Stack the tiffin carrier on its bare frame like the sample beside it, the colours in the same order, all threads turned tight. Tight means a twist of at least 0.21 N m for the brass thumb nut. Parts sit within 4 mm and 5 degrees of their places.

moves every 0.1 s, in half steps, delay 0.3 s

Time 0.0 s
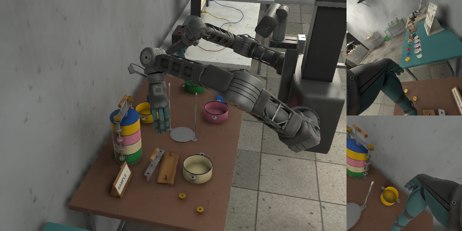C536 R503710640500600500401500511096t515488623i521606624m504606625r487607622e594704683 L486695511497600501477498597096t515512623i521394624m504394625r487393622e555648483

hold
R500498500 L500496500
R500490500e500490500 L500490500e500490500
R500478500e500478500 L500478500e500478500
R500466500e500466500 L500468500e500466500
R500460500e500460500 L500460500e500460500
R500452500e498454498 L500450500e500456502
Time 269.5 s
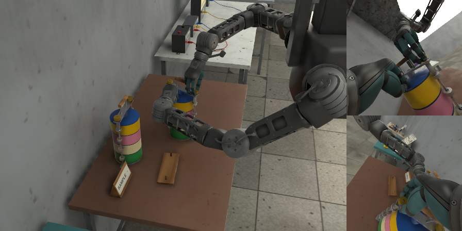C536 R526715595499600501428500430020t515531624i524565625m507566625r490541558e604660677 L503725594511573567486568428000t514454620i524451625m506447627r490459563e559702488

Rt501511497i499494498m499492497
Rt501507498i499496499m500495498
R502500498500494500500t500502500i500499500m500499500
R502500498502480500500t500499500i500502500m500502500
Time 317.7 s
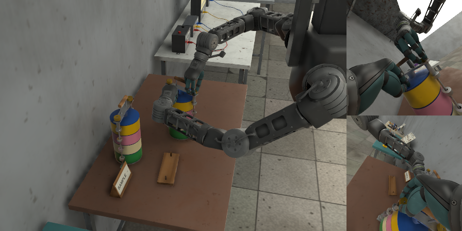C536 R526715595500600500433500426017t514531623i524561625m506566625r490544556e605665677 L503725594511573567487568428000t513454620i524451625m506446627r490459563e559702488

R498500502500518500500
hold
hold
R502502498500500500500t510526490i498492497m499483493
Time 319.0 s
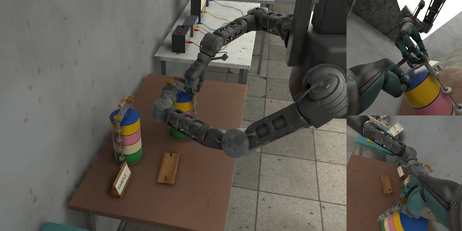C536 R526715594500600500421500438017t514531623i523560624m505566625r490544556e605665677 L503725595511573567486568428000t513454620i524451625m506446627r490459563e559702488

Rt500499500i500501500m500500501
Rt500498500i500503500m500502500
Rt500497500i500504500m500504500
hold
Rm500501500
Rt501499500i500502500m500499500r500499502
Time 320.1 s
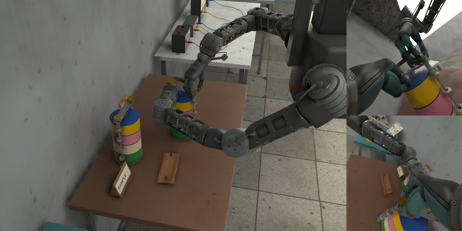C536 R525715594500600500421500439027t514526624i523567625m506569626r490542560e605665677 L503725595511573567486568428000t513454620i524451625m506446627r490459563e559702488

Rt501498501i500502500m500501500r500499503
R502494500500502500500t501497501i500503500m500503500
R499484504500504500500t500498500
R499464504502504500500
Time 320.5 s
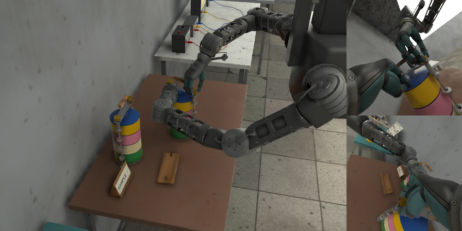C536 R526715594500600500421500439029t515525624i524568626m506569626r490541565e605665677 L503725595511573567486568428000t513454620i524451625m506446627r490459563e559702488

R502442500
R499430504500496500500
R492432511500488500500
R480450519500478498500 L509530495
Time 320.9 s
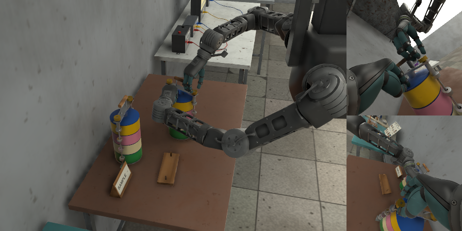C536 R525708595500600501419500441033t515523625i524571626m506571626r490541566e605663677 L503725595511573567486568428000t513454620i524451625m506446627r490459563e559702488

R473472526500470498500
R473488526498468500500
R478498521498474500500
R478504523500474500500
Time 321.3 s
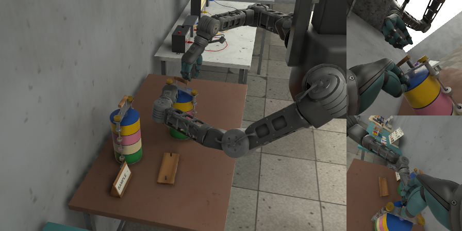C536 R521697599500600501429501430033t515523625i524571626m506571626r490541566e603661677 L503725595511573567486568428000t513454620i524451625m506446627r490459563e559702488

R471506529500468500500
R459508539500456500500
R446510552502442500500
R439514556502436500500
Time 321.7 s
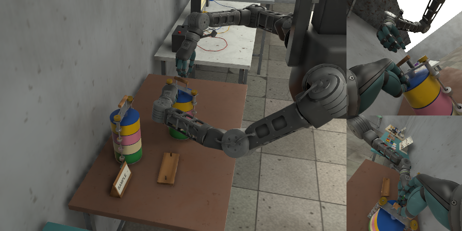C536 R515696605500600500445500416033t515523625i524571626m506571626r490541566e599662675 L503725595511573567486568428000t513454620i524451625m506446627r490459563e559702488

R440520554500436500500e423510452
R454534545500448500500
R470548531502464500500
R487550518502480500500
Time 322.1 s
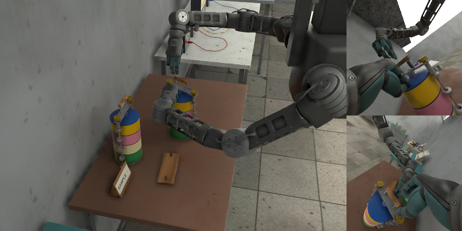C536 R502699616500600500486500401033t515523625i524571626m506571626r490541566e585666667 L503725594511573567486568428000t513454620i524451625m506446627r490459563e559702488

R497540506
R502524500
hold
hold
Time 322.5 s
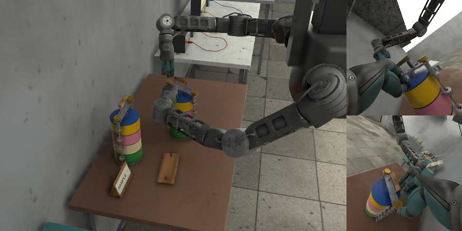C536 R498708621500600500504500400033t515523625i524571626m506571626r490541566e579668662 L503725595511573567486568428000t513454620i524451625m506446627r490459563e559702488

hold
R502508498
R503516496500498500500
R503526494
R503530492500498500500
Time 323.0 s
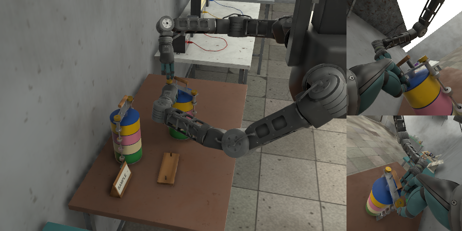C536 R497709621500600501504501400033t515523625i524571626m506571626r490541566e579669662 L503725595511573567486568428000t513454620i524451625m506446627r490459563e559702488

R503526494500498500500
R503518494500498500500
R503510496
hold
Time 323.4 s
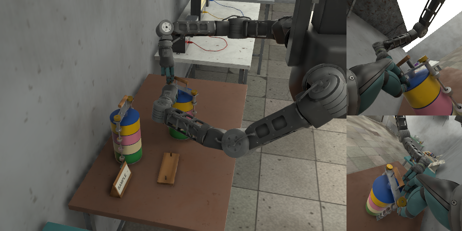C536 R497714620500600501506501400033t515523625i524571626m506571626r490541566e579671661 L503725594511573567486568428000t513453620i524451625m506446627r490459563e559702488

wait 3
R504504499t500506500i500494500m500494500
hold
R507504497498502500500t500506500i500494500m500494500
Rt500505500i500499500m500499500
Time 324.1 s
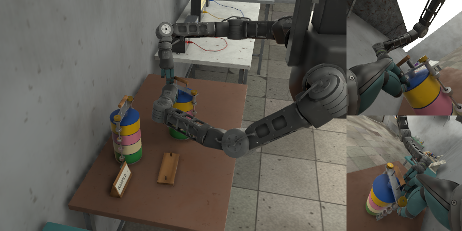C536 R497715620500600501506501400031t515524625i524570626m506570626r490541566e579671661 L503725594511573567486568428000t513454620i524451625m506446627r490459563e559702488

R504502499500502498500t500501499i500498499m500498499
R504502499500502498500t501510497i499495498m500494497r500500499
R504502499500502500500t502519494i498490497m499489496r500500497
R504502499500506500500t503525492i498488497m499487495
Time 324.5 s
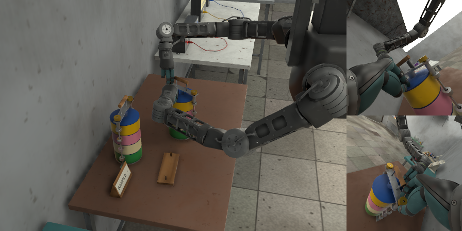C536 R497715620500600500505500400023t515529625i524565626m506567626r490541566e579671661 L503725594511573567486568428000t513454620i524451625m506446627r490459563e559702488

R504502499500526500500r500500497
R504502499500548500500t503524491i498488496m500487495r500500497
R504502499500558500500e546488536
R502502498500560500500t505523491r500500497
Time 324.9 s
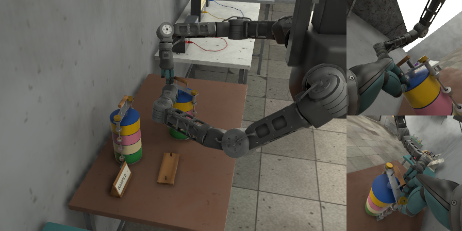C536 R497715620500600500496500400019t514531624i524563625m506565625r490541563e581672663 L503725594511573567486568428000t513454620i524451625m506446627r490459563e559702488

R502502500500560500500
R502502500498560500500r500501497
R504502501498560500500
R504500501500558500500
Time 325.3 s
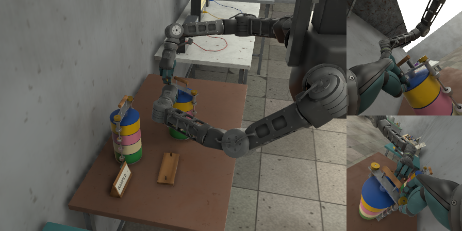C536 R497715620500600501455501411018t514531624i524563625m506565625r490541559e590669669 L503725594511573567486568428000t513453620i524451625m506446627r490459563e559702488

R502500498500546500500r500501499
R502502500500534500500
R502502500500528500500
R502500500500526500500
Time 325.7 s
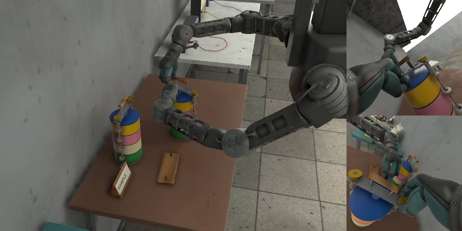C536 R497715620500600500424500435018t513531624i524563625m506565625r490542557e596667673 L503725594511573567486568428000t513453620i524451625m506446627r490459563e559702488

R502500500500526500500
R502502500500524500500
R502500500502516500500t506524492r500501499
hold
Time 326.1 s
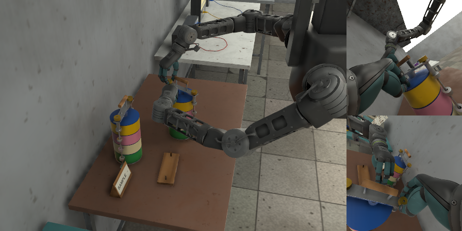C536 R497715620500600500413500451018t513531624i524563625m506565625r490543556e598667674 L503725594511573567486568428000t513453620i524451625m506446627r490459563e559702488

hold
R502502500500500498500
hold
R502500500500502500500t507525491
